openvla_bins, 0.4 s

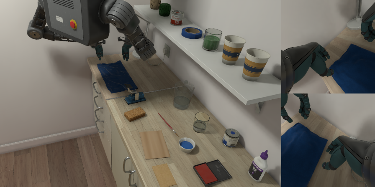R -111 -263 1889, 3 95 32, -30 -30 91, 42, tips 15 18 124, 21 75 125, 4 75 125, -13 76 121. L -302 -278 1896, 7 82 57, -1 57 -82, 42, tips 15 -18 124, 21 -75 126, 4 -75 125, -13 -76 122. Base. Camera 958, 6 -82 -57

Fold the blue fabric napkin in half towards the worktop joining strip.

122 127 134 134 126 130 112 128 128 128 128 128 128 128 128 128 128 128 128 128 130 130 128 128 128 113 128 128 128 128 128 128 128 128 128 128 128 128 128 128 128
